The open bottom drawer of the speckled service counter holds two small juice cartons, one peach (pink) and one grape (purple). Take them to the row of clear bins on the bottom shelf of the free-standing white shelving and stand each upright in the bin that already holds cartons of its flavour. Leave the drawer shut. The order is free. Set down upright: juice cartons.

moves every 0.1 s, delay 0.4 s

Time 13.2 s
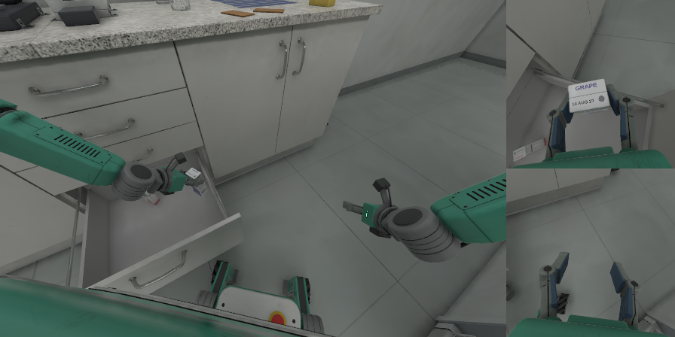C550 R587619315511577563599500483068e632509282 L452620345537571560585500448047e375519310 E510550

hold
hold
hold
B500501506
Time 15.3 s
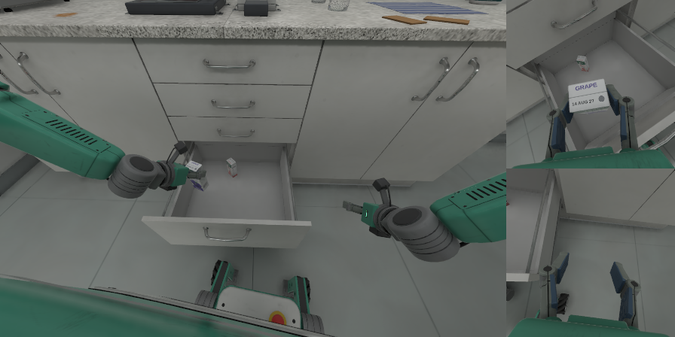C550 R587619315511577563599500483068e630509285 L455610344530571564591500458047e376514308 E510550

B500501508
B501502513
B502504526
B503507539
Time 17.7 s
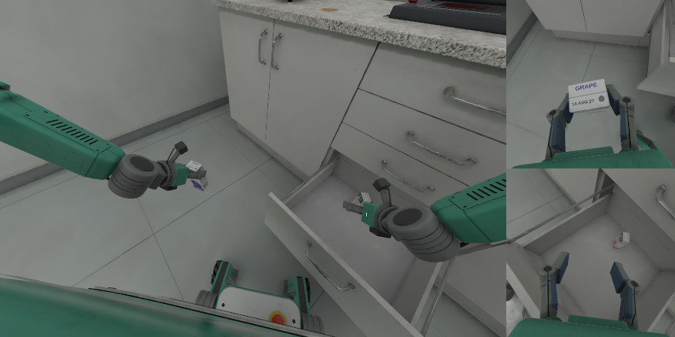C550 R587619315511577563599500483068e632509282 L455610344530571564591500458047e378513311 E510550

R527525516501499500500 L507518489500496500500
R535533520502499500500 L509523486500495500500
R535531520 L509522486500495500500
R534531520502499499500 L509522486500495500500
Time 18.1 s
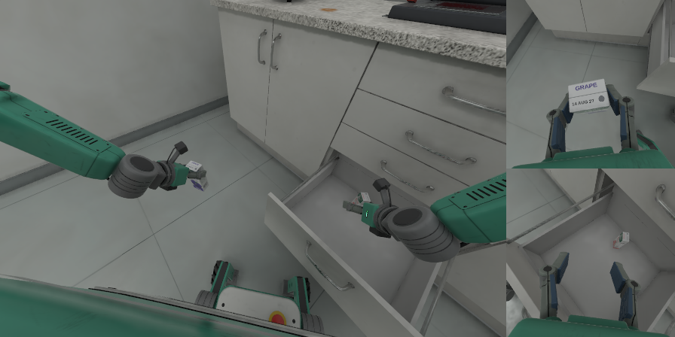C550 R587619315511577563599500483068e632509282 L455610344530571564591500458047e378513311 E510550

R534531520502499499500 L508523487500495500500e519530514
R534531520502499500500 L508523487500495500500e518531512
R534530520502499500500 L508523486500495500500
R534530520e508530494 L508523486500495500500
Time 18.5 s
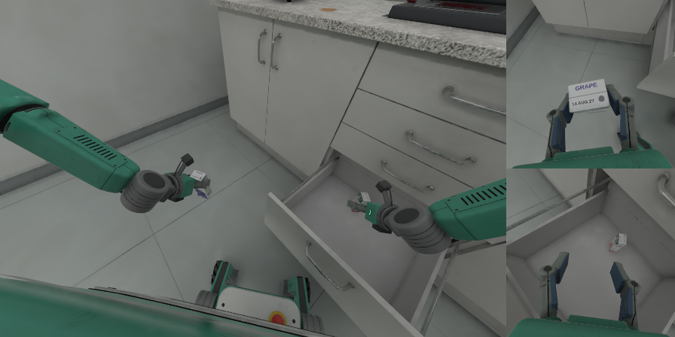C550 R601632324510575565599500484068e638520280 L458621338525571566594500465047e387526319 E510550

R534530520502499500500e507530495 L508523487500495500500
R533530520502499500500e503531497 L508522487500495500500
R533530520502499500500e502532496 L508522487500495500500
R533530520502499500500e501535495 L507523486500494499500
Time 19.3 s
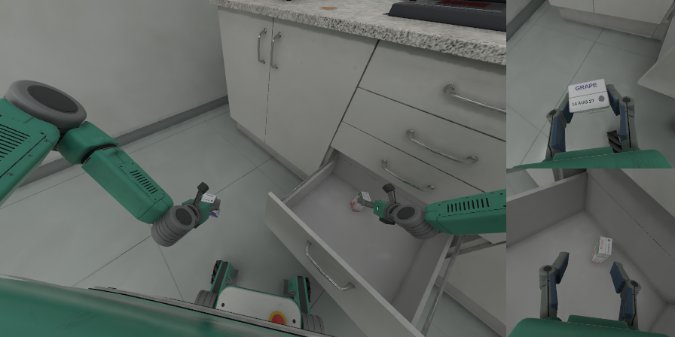C550 R627657340509572569599500487068e643540276 L465639328515571569598500478047e401547326 E510550

R498497500
hold
hold
L498499499
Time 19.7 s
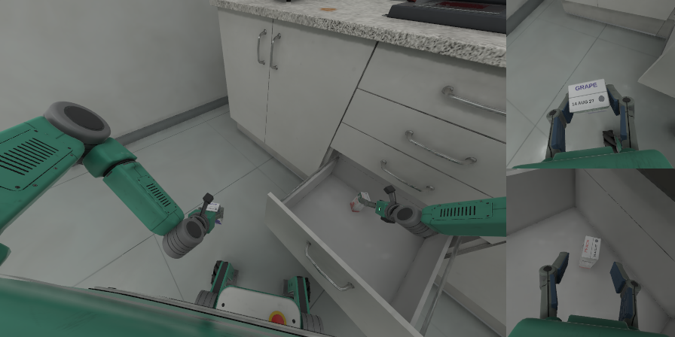C550 R636666345508571570599500488068e643550274 L467646325512571570599500483047e405556326 E510550

R498497501 L497499499
hold
hold
hold
R500511508500499500500
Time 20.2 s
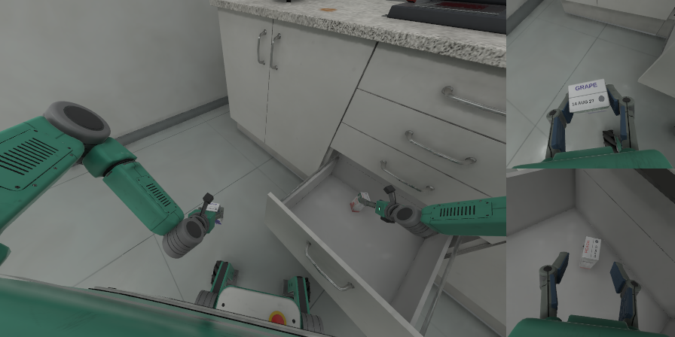C550 R636666345508571570599500488068e642550275 L466646325512571570599500483047e405556326 E510550

R502523515
R502528518500499501500
R502524517
R502520516500499500500
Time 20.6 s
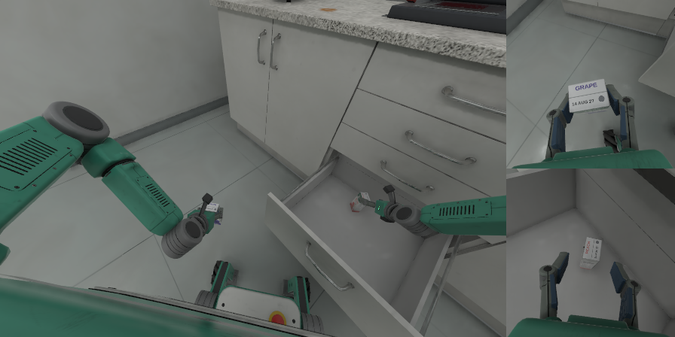C550 R635666346508571570599500488068e642550275 L466646325512571570599500483047e405556326 E510550

R501516515
R501507509
hold
hold
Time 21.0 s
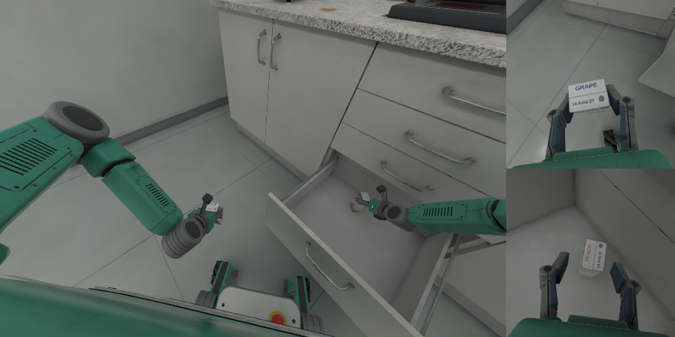C550 R636676353507571570599501490068e637562277 L466646325512571570599500483047e405556326 E510550

hold
R500498500
hold
R499498500500500500465
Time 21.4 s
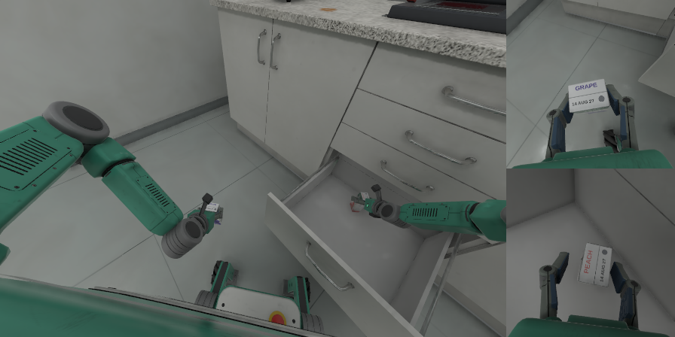C550 R636681357506571570600501491068e633568277 L466646325512571570599500483047e405556326 E510550

hold
hold
hold
hold
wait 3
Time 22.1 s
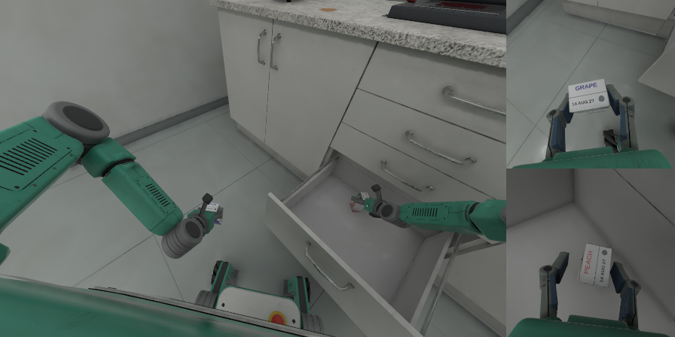C550 R636681357506571570600501490066e633568277 L466646325512571570599500483047e405556326 E510550

R494492498501500500496
R485483494
R476472492
R471466489500500499500
R466463488500499499500
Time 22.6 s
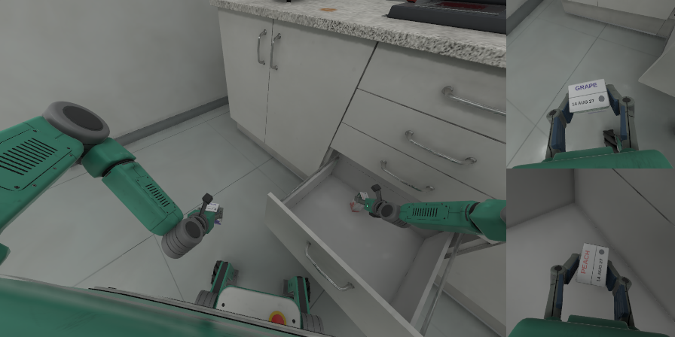C550 R636681357506571570600501491036e633568277 L466646325512571570599500483047e405556326 E510550

R463460487
R461460486500498500500
R460460485
R459462484501498500500e496471506
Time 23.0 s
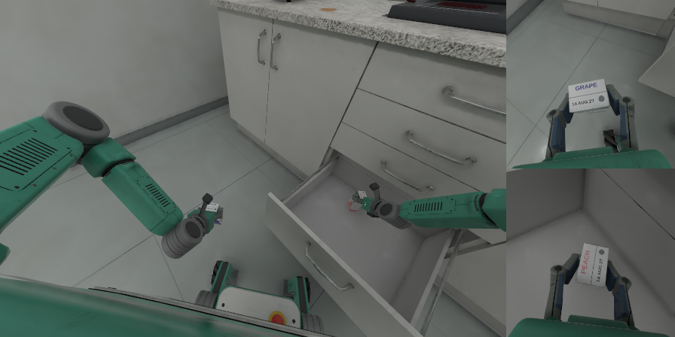C550 R628673354507570571600500490036e634557281 L466646325512571570599500483047e405556325 E510550

R458463484
R457465483501498500500
R456466483
R456466483
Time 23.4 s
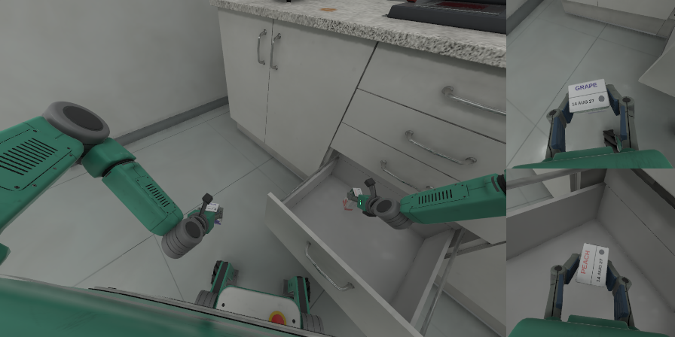C550 R611655347506570571600500492036e633538285 L466646325512571570599500483047e405556325 E510550

R456466483501498500500
R457466482e483482509
R457467482e482485509
R457467482500499500500
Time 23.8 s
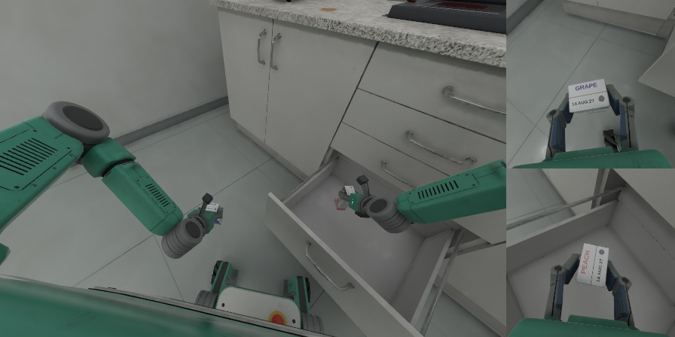C550 R593642340504570572600500494036e628528289 L466646325512571570599500483047e405556326 E510550

R457467482501498500500
R457467482501498500500
R457467482501498501500
R457468482
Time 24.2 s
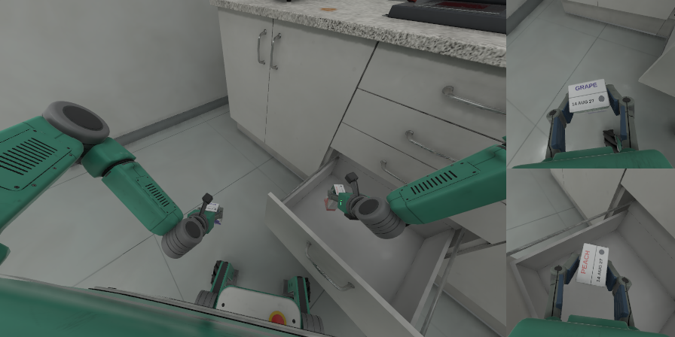C550 R576628332503569572600499496036e620520293 L466646325512571570599500483047e405556325 E510550

R457470482500499500500e469487509
R456476482500498500500
R455486481
R453498480501498500500
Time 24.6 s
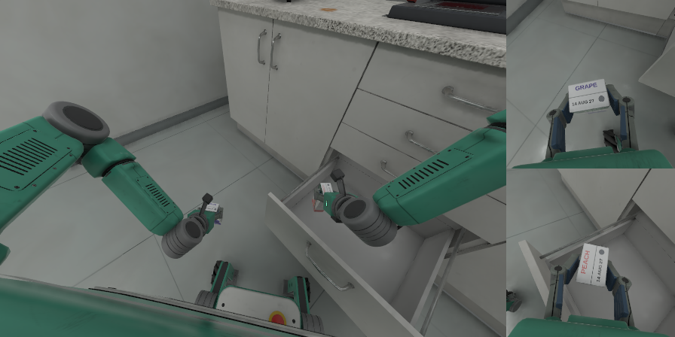C550 R558615325501569573600500499036e609512297 L466647325512571570599500483047e405556325 E510550

R451508480500498500500
R453516482500498500500e453530513
R457521485500497501500
R466527491500497501500
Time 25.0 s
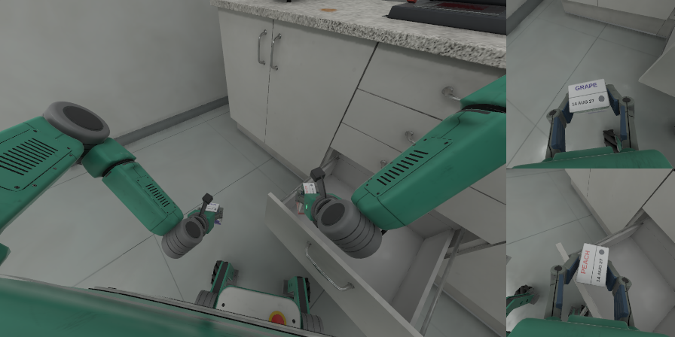C550 R540608317500569572600500501036e592512302 L466647325512571570599500483047e405556326 E510550

R478535499499498501500
R489543507499498500500
R496548512499497500500
R499550515499497500500e499536500
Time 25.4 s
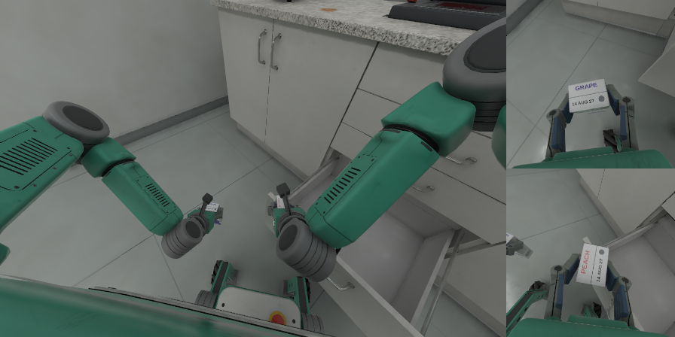C550 R521615311497569572600500504036e574524307 L466646325512571570599500483047e406556325 E510550

R501551516499498500500
R502540512499498500500
R501520505
R501503501 L500498499
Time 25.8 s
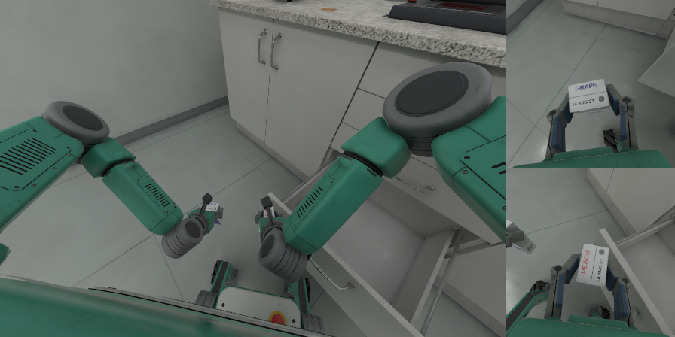C550 R516634314495570572600500507036e569539307 L467646325512571570599500483047e406556326 E510550

hold
hold
hold
hold
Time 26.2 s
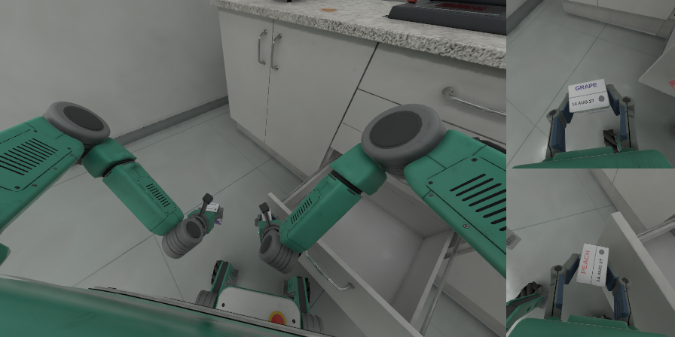C550 R516648318494570571600500509036e569547306 L467647325512571570599500483047e406556325 E510550

R502499499
hold
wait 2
R507502504
R514507510
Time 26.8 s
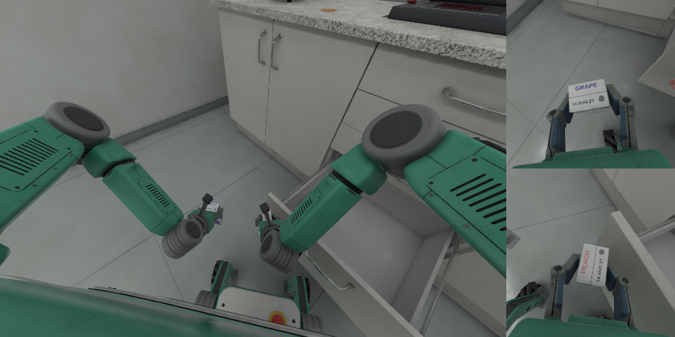C550 R517649318494571571600500509036e569546306 L466647325512571570599500483047e406556325 E510550

R520509515
R523507518
R529503523
R539502532
R545502536e535490499
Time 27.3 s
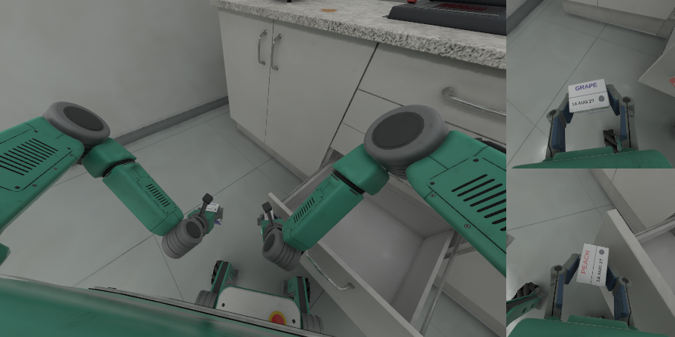C550 R519650320494571571600500509036e571547306 L467647325512571570599500483047e406556325 E510550

R545500536500501501500
R545498536
R545497537
R546497537
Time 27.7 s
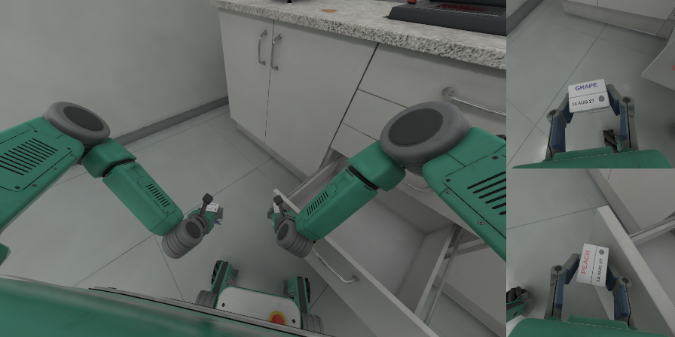C550 R532653331494571571600500509036e583544307 L467647325512571570599500483047e406556326 E510550

R546497537
R546497536
R546496536e524500493
R546496536
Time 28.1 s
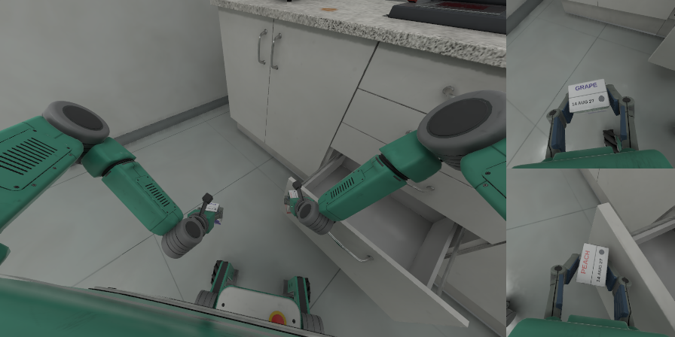C550 R549653345493571570600501509036e595539305 L467646325512571570599500483047e406556326 E510550

R546496536501501499500
R545496536
R545496535
R543496534
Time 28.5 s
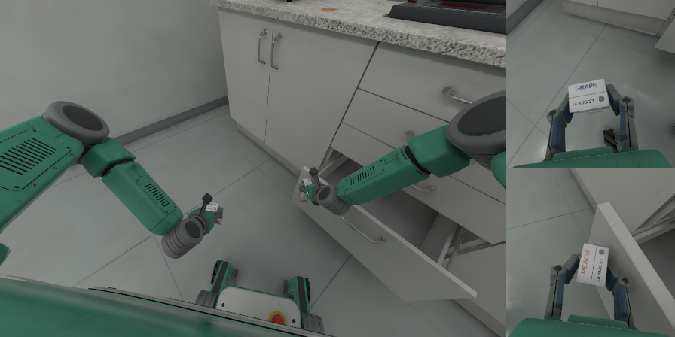C550 R564653358493571570600501509036e602538303 L466646325512571570599500483047e406556325 E510550

R540496531
R533496526
R526496520
R520496515
